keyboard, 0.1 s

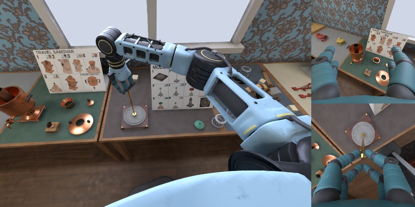R -143 424 392, 0 100 1, 86 0 -52, 6, tips 18 -12 131, 19 10 132, -19 7 132, -19 -7 132. L -603 212 169, -43 38 82, 88 0 47, 112, tips 19 66 131, 19 -66 131, -19 -66 131, -19 66 131. Base. Head -18 54. Camera 721, 0 81 59, 100 0 0

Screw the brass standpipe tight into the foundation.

R> x6 thumb 0 5 -3 index 0 -7 -5 middle 0 -7 -5 ring 0 8 -6
